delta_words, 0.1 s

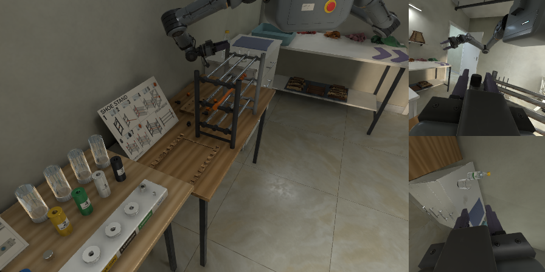R 576 393 1712, -66 50 56, -40 -87 30, 40. L 128 455 1416, 97 -25 5, 5 0 -100, 37. Base. Camera 862, 0 62 78, 100 0 0

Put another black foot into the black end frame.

R right 0 L left 19 up 23 near 1 tipaway 0 B500500500
